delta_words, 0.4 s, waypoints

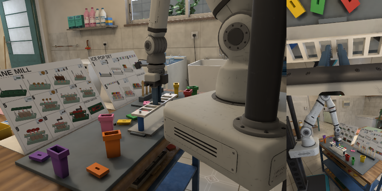R 42 258 840, -1 100 0, 51 0 86, 16. Base. Camera 1171, -1 26 96, 100 5 0

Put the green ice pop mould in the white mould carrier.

R up 8 near 1 tipaway 0 open 10 B500500500
